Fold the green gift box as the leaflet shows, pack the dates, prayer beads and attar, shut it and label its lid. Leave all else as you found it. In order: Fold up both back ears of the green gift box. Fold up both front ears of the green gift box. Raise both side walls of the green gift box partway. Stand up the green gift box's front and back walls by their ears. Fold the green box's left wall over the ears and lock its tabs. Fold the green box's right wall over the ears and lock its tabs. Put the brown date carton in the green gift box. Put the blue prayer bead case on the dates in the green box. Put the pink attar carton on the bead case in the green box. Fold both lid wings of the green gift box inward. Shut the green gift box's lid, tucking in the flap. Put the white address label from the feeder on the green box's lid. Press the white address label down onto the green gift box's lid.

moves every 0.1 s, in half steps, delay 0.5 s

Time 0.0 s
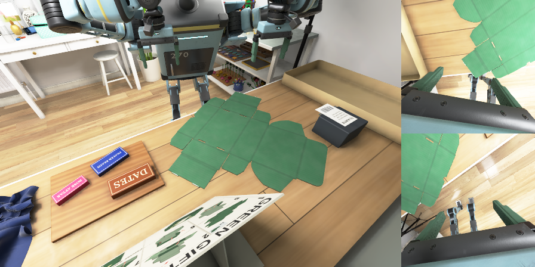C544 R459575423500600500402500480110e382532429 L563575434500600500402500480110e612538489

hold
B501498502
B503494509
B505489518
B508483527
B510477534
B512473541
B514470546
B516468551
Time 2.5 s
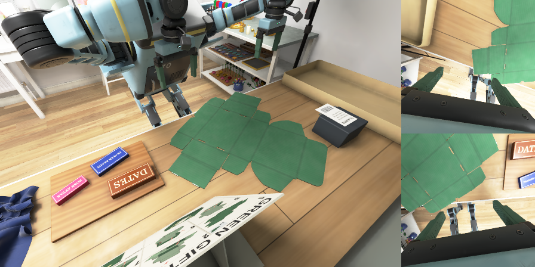C544 R478575391500600500423500436110e408532360 L565575449500600500423500436110e583538522

hold
R525520473500496500500 L497520475500496500500
R551538447502490499500 L495540450498490501500
R563548435502488499500 L494550437499488503500
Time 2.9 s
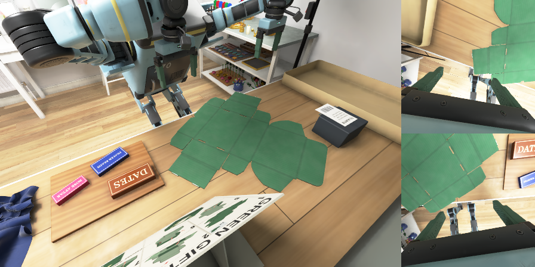C544 R478575391500600500423500436110e408532361 L565575449500600500423500436110e583538522

R562546437501490497496e537528494 L494546439499488503496
R561544440501490497500e536524497 L493544442498490501500
R561544440501488497497e539522500 L492546442497490499500
R562546437501488497500e547528501 L493548440498488501500
R562546437501490497500e552530503 L493546440496488502500
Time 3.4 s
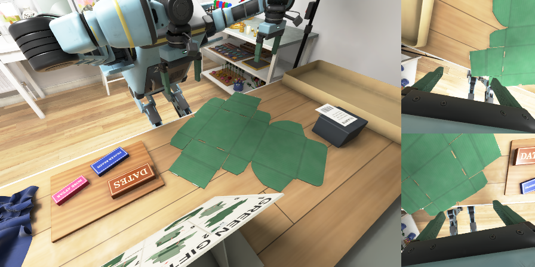C544 R483579386500600500425500434110e411535359 L564580444500600500425500434110e583538517

R560544438501490497500 L493546442496490502500
R560544438501488497500 L493546442498490501497
R562546437501488497500 L493548442498488501500
R561548440501490497496 L492550444498488501500
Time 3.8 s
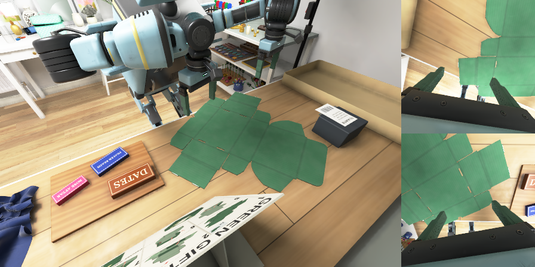C544 R498590370501600502432502427105e423543359 L562591429499600499432499427106e583541502

R556556444501490497500 L495556454498490501500e487518457
R548562455501488497500 L495560465498490501497e492524468
R529564472499488498500 L498556481496488502500e499524483
R513556490499490498500 L499546494496490502500e502520499
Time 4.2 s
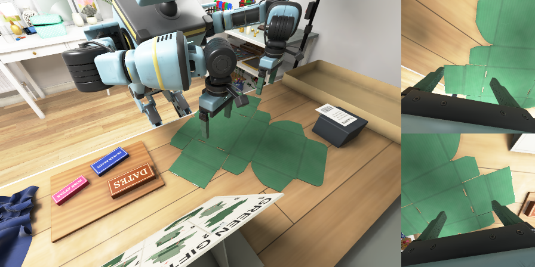C544 R510599358501600503438503422105e431548360 L561600418498600498438497422103e581544493

R504532498 L500524500498494501500e503514501
R502508499499498498500 L500506500
R500500500
hold
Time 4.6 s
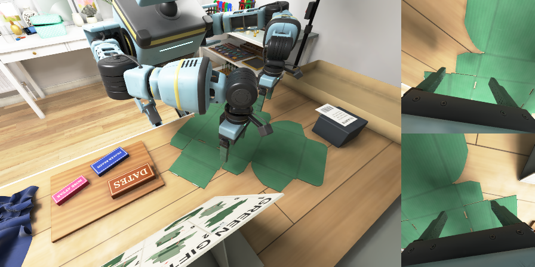C544 R521611346502600505445505417101e446556365 L560613407498600497444496417100e579549483

R500502500 L500502500
R500520500 L498518501
R500540500 L498534501
R503542501 L499536498
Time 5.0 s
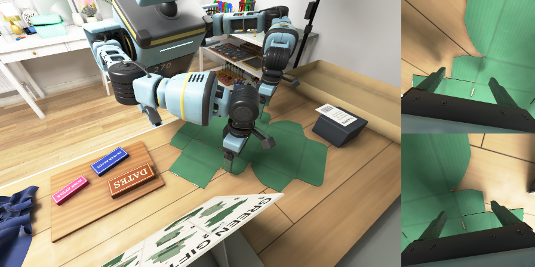C544 R523619345502600505449505414101e448561366 L560619407497600495449494414100e579552483

R503530503 L498528495
R504516509 L495516494
R508516512502500499500 L493510490
R509514516 L492508486
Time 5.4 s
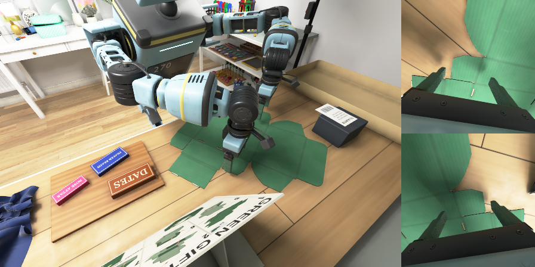C544 R523621345503600505449505414101e447561365 L560620407497600495449494414100e579553483

R511512519 L490506483
R511512519 L492506486
hold
hold
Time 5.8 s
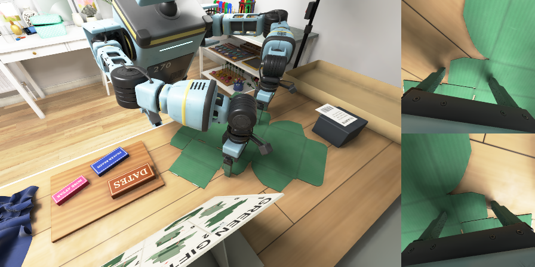C544 R523626345502600502449503414102e448564366 L559625406498600496449495414101e579556481

hold
R507506515 L495504494
R507500515 L495500494496500502500
R507498510505498498500 L495500494498500501500
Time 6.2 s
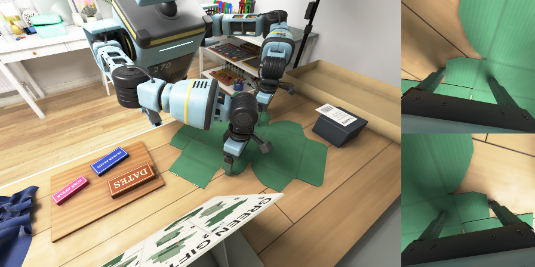C544 R524626346501600501448501415102e449564366 L558626405499600497449497414101e577556479

R506498508500500500500 L495498494502500499500
R504496509495500502500 L495496494505500498500
R504494509494500505500 L497494493509502496500
R501496506495504504500 L502496486505506498500
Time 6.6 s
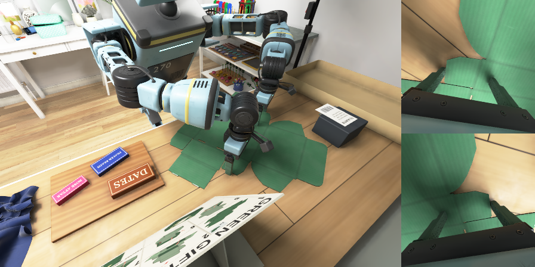C544 R524626347501600502448502414102e449564366 L558626405499600497449497414101e577556479

R499498503500510500500 L510500474500512500500
R496500500502516499500 L517500464498518501500
R493500499504520498500 L519500459498522501500
R491500500504522498500 L522500455496524502500
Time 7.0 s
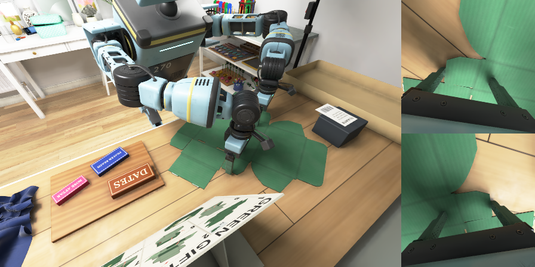C544 R524625347499600498448498414102e449563366 L558625404501600502449502414101e576555477

R492500501504524498500 L521500453496524502500
R491500504502524499500 L518500452498524501500
R491500504502522499500 L514500454498524501500
R494500505502518499500 L511500460496520502500
